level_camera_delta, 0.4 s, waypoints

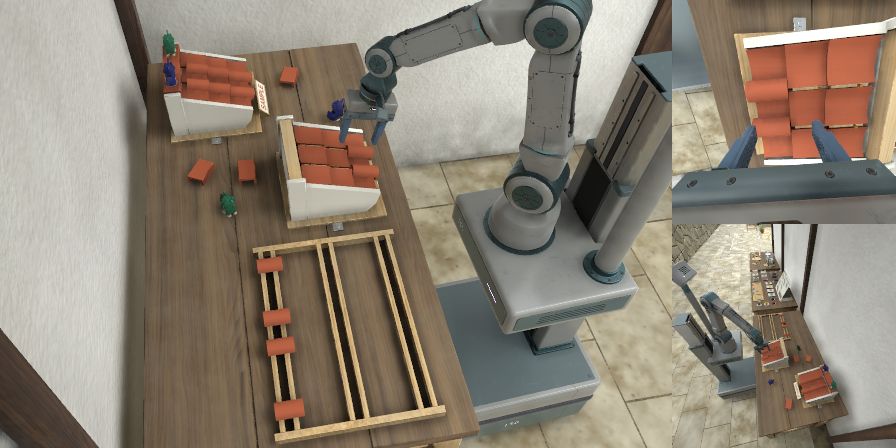R 58 1031 1066, -22 97 -4, -96 -22 -17, 68. Base. Camera 1169, 0 79 62, 100 -1 0

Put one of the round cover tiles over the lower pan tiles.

R417468378502500489500 B500500500
